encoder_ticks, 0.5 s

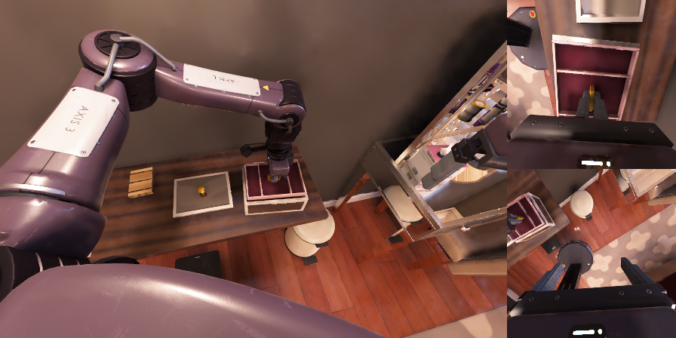R joints -11 133 40 123 -79 44 147, 403 -237 1248, 3 -2 -100, 2 -100 2, 110. L joints 99 19 -113 89 -71 7 93, 518 82 973, 0 0 -100, 92 38 1, 7. Torso joints 819. Base. Head 17 53. Camera 153 40 1521, 56 17 -81, 29 -96 0
1918,3567,2505,3450,1149,2553,3726,110,3172,2261,768,3060,1242,2128,3102,7,819,0,0,2048,2243,2653

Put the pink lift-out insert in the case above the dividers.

1917,3566,2504,3450,1150,2553,3725,110,3157,2257,761,3050,1253,2117,3097,0,819,0,0,2048,2243,2653
